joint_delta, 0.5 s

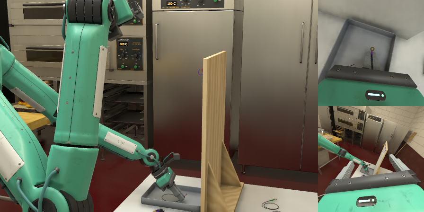R joints 33 37 20 135 -78 81 -28, 434 -237 717, 43 89 -15, 84 -34 42, 110. L joints 44 16 -57 33 -106 25 -34, 781 221 27, 56 -30 -77, -49 -87 -1, 4. Torso joints 890. Camera 226 -1181 725, 31 93 -21, 95 -31 -1

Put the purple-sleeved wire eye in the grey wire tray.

L498507497513493500513528
